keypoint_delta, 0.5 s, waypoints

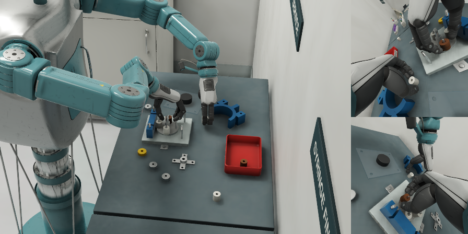R -20 1018 1337, -1 100 0, 100 1 9, 28, tips 15 25 124, 24 68 125, 7 68 125. L 104 1040 1364, 0 100 0, -14 0 99, 31, tips 15 -24 124, 23 -70 125, 7 -70 125. Base. Camera 1062, 0 61 80, 100 0 0

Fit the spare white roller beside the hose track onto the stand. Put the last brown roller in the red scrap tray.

R500500500512501500489501498t500505500i500490500m500495500 L500500500503500481497500519t500489500i500511500m500511500
